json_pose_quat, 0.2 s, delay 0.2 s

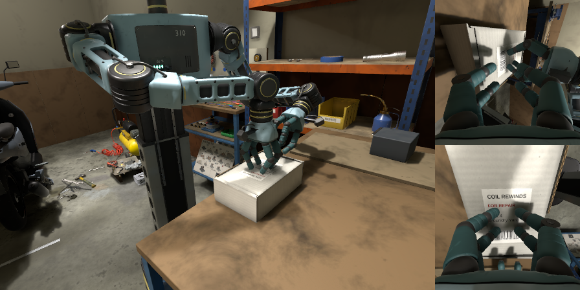R 418 112 940, 1 0 -100, -97 -23 -1, 24, tips 19 -20 131, 19 20 131, -19 20 131, -19 -20 131. L 393 207 973, 21 -84 -50, 12 -49 87, 32, tips 19 22 131, 19 -26 132, -19 -22 131, -19 23 131. Base. Camera 867 -290 1257, -80 47 -39, 53 85 -6
{"right": {"position": [0.418, 0.112, 0.940], "rotation": [0.001, -0.784, 0.621, -0.003], "gripper": 0.024, "thumb": [0.019, -0.020, 0.131], "index": [0.019, 0.020, 0.131], "middle": [-0.019, 0.020, 0.131], "ring": [-0.019, -0.020, 0.131]}, "left": {"position": [0.393, 0.207, 0.973], "rotation": [0.496, 0.860, 0.108, 0.062], "gripper": 0.032, "thumb": [0.019, 0.022, 0.131], "index": [0.019, -0.026, 0.132], "middle": [-0.019, -0.022, 0.131], "ring": [-0.019, 0.023, 0.131]}, "base": [0.000, 0.000, 0.000]}

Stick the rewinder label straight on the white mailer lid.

{"right": {"position": [0.413, 0.138, 0.939], "rotation": [-0.001, -0.784, 0.621, -0.001], "thumb": [0.018, -0.020, 0.131], "index": [0.019, 0.020, 0.132]}, "left": {"position": [0.394, 0.208, 0.973], "index": [0.019, -0.025, 0.132], "middle": [-0.019, -0.023, 0.131]}}
